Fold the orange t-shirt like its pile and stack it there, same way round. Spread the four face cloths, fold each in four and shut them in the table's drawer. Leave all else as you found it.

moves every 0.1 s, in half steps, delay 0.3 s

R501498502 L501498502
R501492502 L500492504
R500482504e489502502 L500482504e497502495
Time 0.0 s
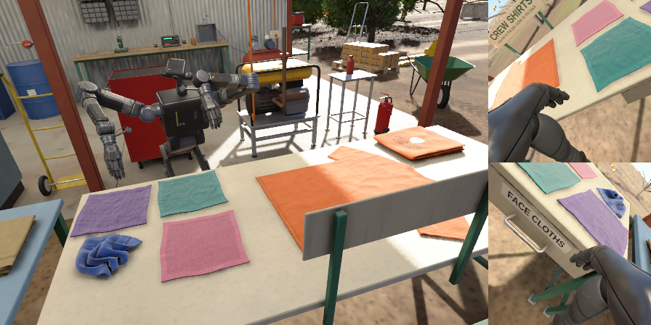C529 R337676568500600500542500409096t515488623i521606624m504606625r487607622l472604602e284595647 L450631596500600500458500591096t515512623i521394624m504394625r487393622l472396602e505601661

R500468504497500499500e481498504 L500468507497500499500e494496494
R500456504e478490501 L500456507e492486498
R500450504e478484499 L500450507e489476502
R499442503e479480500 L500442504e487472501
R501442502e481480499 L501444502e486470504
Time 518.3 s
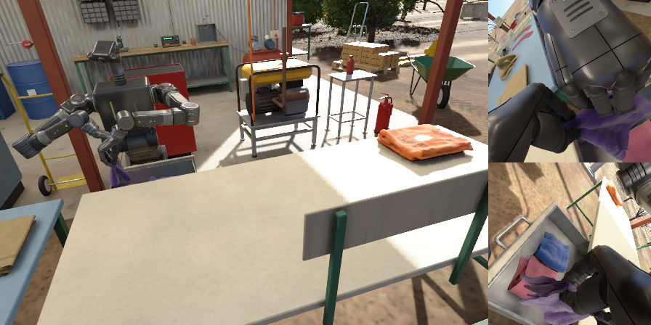C529 R331658574506597478597499524004t514532625i521552626m504552628r487549622l472548610e233638573 L336658551499600494597502524002t515467625i522449626m502450627r488453622l472451609e428621596

R502538503499500503500 L504536502
R506534503 L509532504499500503500e508516509
R508530502499500503500 L509530504499500503500e508512509
R506518503 L506518503
L503506501
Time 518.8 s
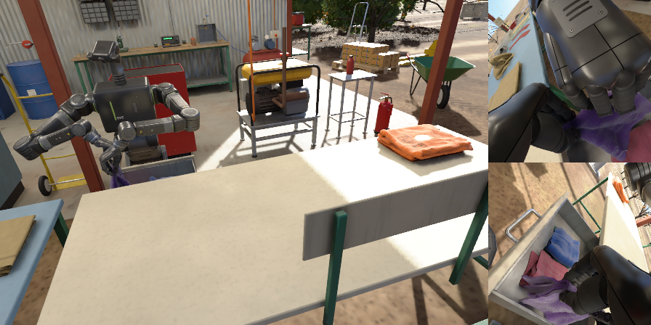C529 R330670574505597478597501524004t514532625i521552626m504552627r487549622l472548610e230642577 L335669552497600494597504524002t515467625i522449626m502450627r488453622l472451609e428627598

hold
hold
hold
hold
hold
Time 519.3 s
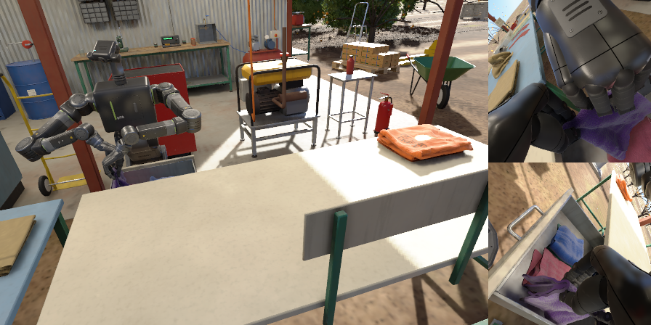C529 R331673574504597478597502524004t514532625i521552626m504552627r487549622l472548610e231643578 L336673552496600494597505524002t515467625i522449626m502450627r488453622l472451609e428628598

hold
hold
hold
R505506504 L506504503
R512512505499500503500 L513512506499500503500
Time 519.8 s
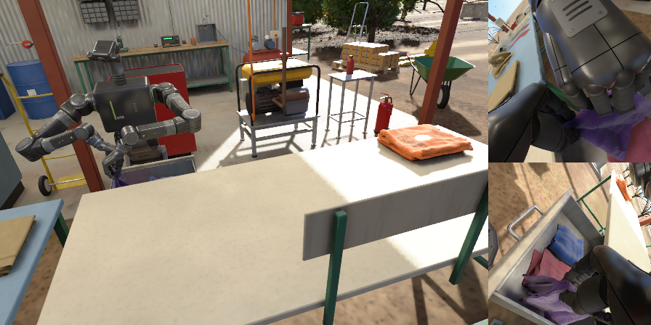C529 R331673574504597478597502524004t514532625i521552626m504552627r487549622l472548610e231643578 L336673552496600494597505524002t515467625i522449626m502450627r488453622l472451609e428628598

R516518507 L517518506
R517516506499502503500 L519518505499500503500
R520516507499502503500 L520516507
R523516508 L523514508499500503500
R526516508499500503500 L526514508
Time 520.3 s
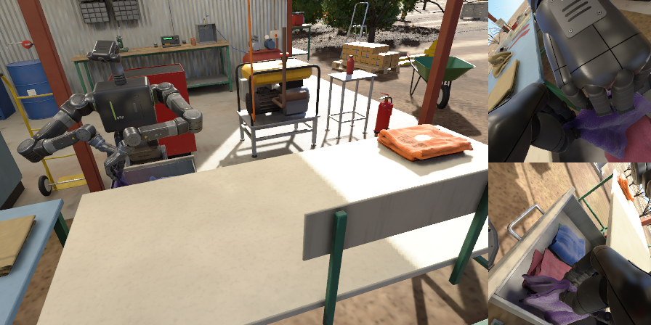C529 R333676575503597478597503524004t514532625i521552626m504552627r487549622l472548610e234646577 L338676553495600494597506524002t515467625i522449626m502450627r488453622l472451609e430630601

R526516508499500503500 L526514508499500503500
R526514508 L526514506
R526516508499500503500 L526516506
R528520509 L530520508499500503500
R531526510499500503500 L531526510
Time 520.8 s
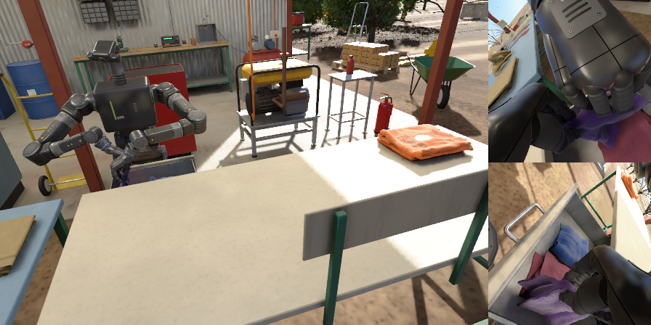C529 R338680576501597477597505523004t514532625i521552626m504552627r487549622l472548610e241650575 L344680554493600493597508524002t515467625i522449626m502450627r488453622l472451609e435633605

R532528512498500504500 L534528511499500503500
R531530510499500505500 L533530509500500504500
R531530510 L533528509499500505500
R533530509499500503500 L535530508
R534530511499500503500 L533530509499500503500
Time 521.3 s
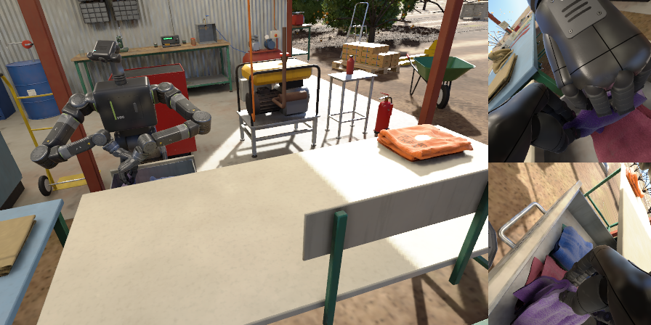C529 R346686578498597476597507524004t514532625i521552626m504552627r487549622l472548610e250655575 L351686556492599493597510524002t515467625i522449626m502450627r488453622l472451609e440637612

R531528510498500504500 L533528509499500503500
R526524508498500504500 L527524507499500503500
R522520506499500503500 L525520507498500504500
R519518505499500503500 L519518505
R517518506499500503500 L519518505499500503500e509504516
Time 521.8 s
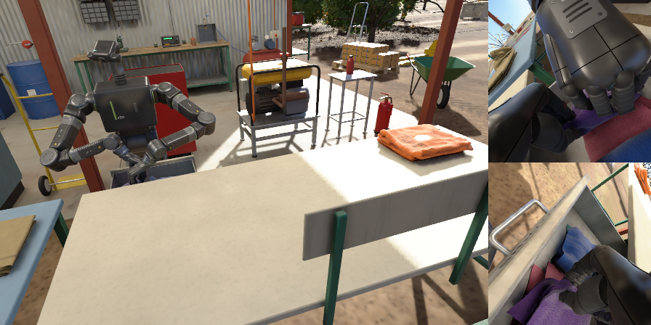C529 R353694580495597476597511524004t514532625i521551626m504551627r487549622l472548610e258660575 L359694558488599492596513523002t515467624i522449626m502450627r488453622l472451609e444640619

R518518508499502503500 L517516506500500504500e508504514
R516516507499502503500 L517516506
R510510506499500503500 L511510503
R504502502
L500498500
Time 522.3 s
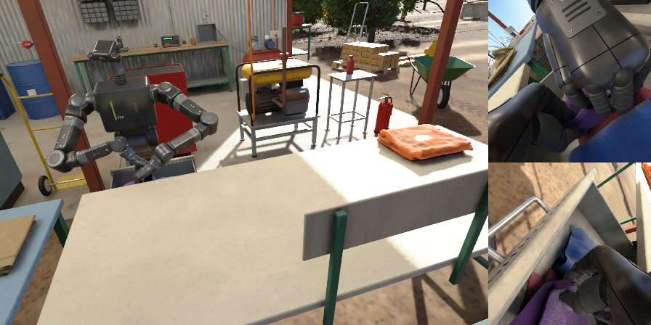C529 R358699581493597475596513524004t514532625i521551626m504551627r487549622l472548610e263662576 L363698559485599491596516523002t515467624i522449626m502450627r488453622l472451609e446642622

hold
R498498501
Rt507543478i498479490m501486492r500501500l499503500 Lt505459479i496524488m503513493r500498500l500498500
R498496501501500497500t504524491i499496497m500500497r500509500l497511501 L498496501501500497500t502478491i498507496m502499497r499489501l498491501
R498494501501500495500t502499499i500514500m499515500r499518500l498521501 L498494501501500495500t500502499i499487500m501485499r499479501l499480501
R498494501500500493500t501489499i500518500m498518498r500520500l501521500 L498494501501500495500t499512500i499480500m499482499r500478500l501479500
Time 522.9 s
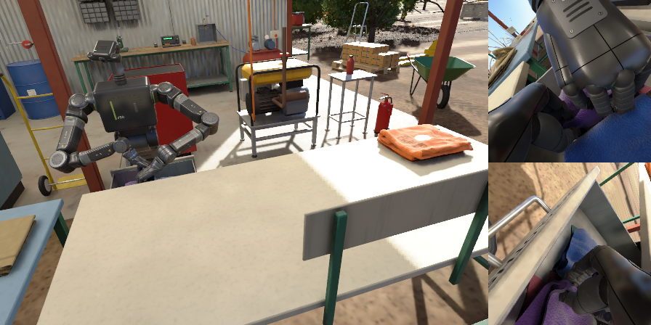C529 R359700581492597475596514524004t514532625i521551626m504551627r487549622l472548610e265663576 L365700559485598491596517523002t515467624i522449626m502450627r488453622l472451609e447642623

R498494501500502493500t501485500i500518499m499518498r501512499l502513499 L498494501501500495500t499515500i499481498m500482498l502485499
R498494501501502495500t501486500i500513499m500511498r501508499l501507499 L498494501501500495500t499514500i500486498r501493499l501492499
R498494501501500495500t500495500i500504499m500504499l501504499 L497494502500500493500t500505500i500496499m500496499l501497500
R498494501501500495500t500501500i500499500m500499500 L499494503500500493500t500500501i500501501
R498494501501500495500 L498494501501500495500t500495500i500499501m500499501r500501500l500501500
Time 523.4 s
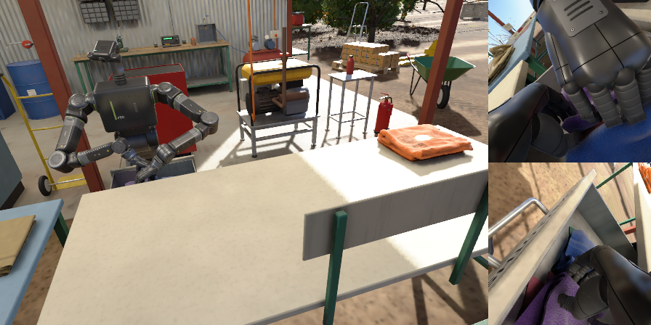C529 R359699581496597476597510524029t515525624i521569626m504569626r487569622l472571610e263663576 L365699559488599492596514524028t515475624i521431626m504431626r487430622l472429610e446641622

R498494501501500495500 L498494501501500495500t501487498i500502500m500501500r500502500
R498494501500500493500 L497494502501500495500t500499500i500501500m500501500r500499500l500499500
R498494501500500493500 L497494502501500495500t500503500r500499500
L498494501500500496500l500499500
hold
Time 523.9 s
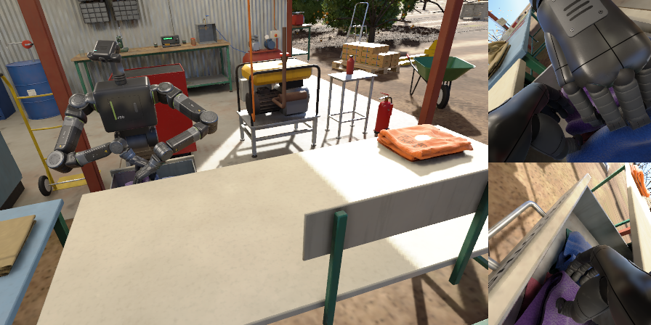C529 R359698582500597477597505523036t515521624i521572625m504572625r487572621l472575609e261663577 L365698559493600493597508524034t515475624i521426625m504426625r488429622l472427609e446639620

hold
hold
R499488503501500497500 L499490503502500499500
R499478503 L499480503501500497500
R500472500501500497500 L498472501501500497500
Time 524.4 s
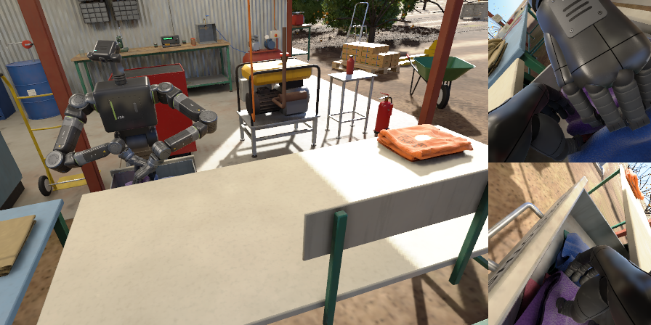C529 R359698581503597478597502523035t515522624i521572625m504572625r487572621l472575609e259663578 L365698559496600493597505524035t515478624i521428625m504428625r488428622l472426609e446638619

R500474500501500497500 L498472501500500496500
R500474500 L500472500
R498472501501500497500 L498472501501500497500
R496462500501500497500 L496462498
R492450498e498474480 L492448493
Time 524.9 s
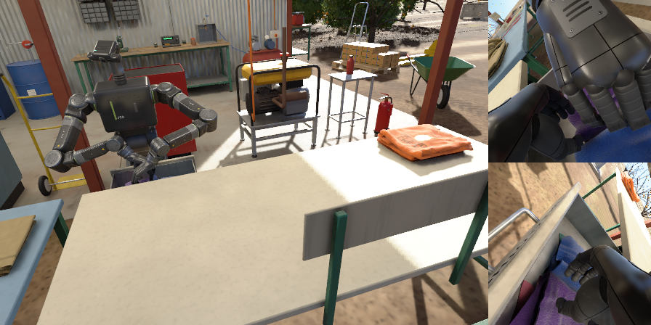C529 R360692582506597478597500523035t515522624i521572625m504572625r487572621l472575609e259662576 L365692559499600494597503524035t515478624i521428625m504428625r488428622l472426609e446636618

R492442493 L491442492
R489442493 L495442491
R480450493 L511450496e509470495
R468454493 L530454499e518470508
R463460491 L541460504
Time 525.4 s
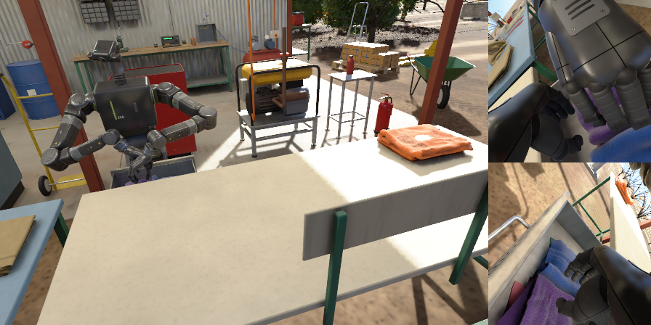C529 R358681580507597479597498523035t515522624i521572625m504572625r487572621l472575609e259656572 L364681558499600495597502524035t515478624i521428625m504428625r488428622l472426609e446631615

R463460491 L544460505
R461460492 L543460503
R461460492 L543460503
R462460490 L543460503
R464464490 L540462502
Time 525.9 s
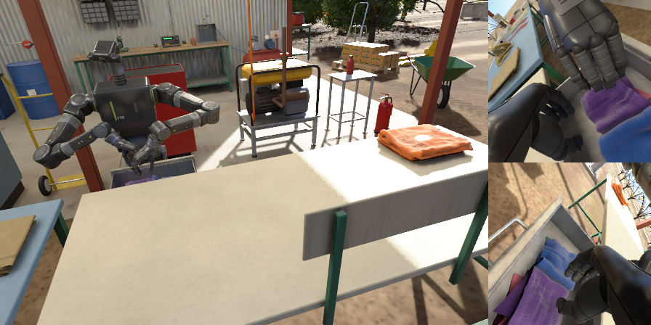C529 R350671578507597479597498524035t515522624i521572625m504572625r487572621l472575609e252650570 L373671558499600494597502524035t515478624i521428625m504428625r488428622l472426609e451625619

R476476495 L526476501
hold
L501498502
L499498503
hold
